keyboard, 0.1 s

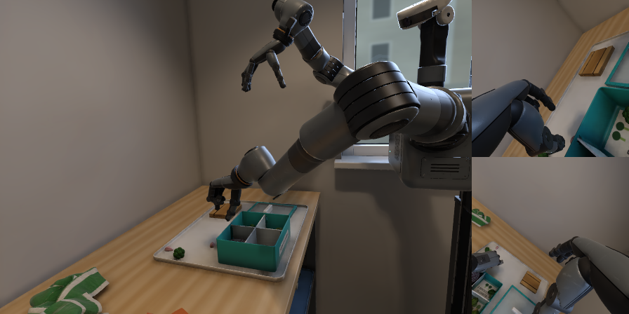R 89 -50 903, 0 100 0, -94 0 35, 96, tips 17 -13 122, 29 106 123, 6 107 125, -18 107 121. L -61 311 800, -29 96 7, 64 25 -73, 28, tips 17 -15 124, 26 -77 125, 6 -44 75, -13 -40 67. Base. Camera 427, -1 19 98, 100 6 0

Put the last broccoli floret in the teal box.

L> a9 f1 s5 i1 q4 l1 x1
